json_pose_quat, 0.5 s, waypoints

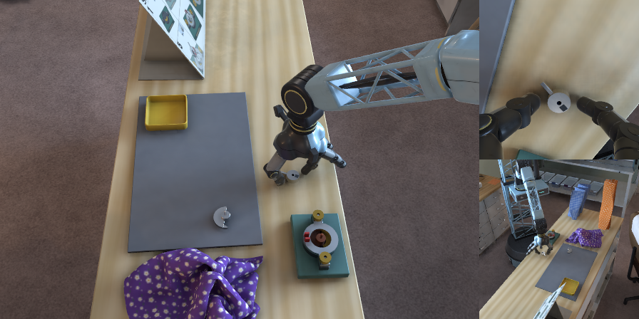R 836 -134 23, 0 0 -100, -50 -87 0, 48, tips 0 -37 176, 30 119 162, 0 34 178, -30 119 162. Camera 583 498 952, 33 -51 -80, -83 -56 2
{"arm": {"position": [0.836, -0.134, 0.023], "rotation": [0.000, 0.966, -0.259, -0.002], "gripper": 0.048, "thumb": [0.000, -0.037, 0.176], "index": [0.030, 0.119, 0.162], "middle": [0.000, 0.034, 0.178], "ring": [-0.030, 0.119, 0.162]}}

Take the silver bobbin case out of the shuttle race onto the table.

{"arm": {"position": [0.835, -0.133, 0.040], "gripper": 0.024, "thumb": [0.000, -0.027, 0.174], "index": [0.030, 0.115, 0.165], "middle": [0.000, 0.018, 0.174], "ring": [-0.030, 0.118, 0.163]}}
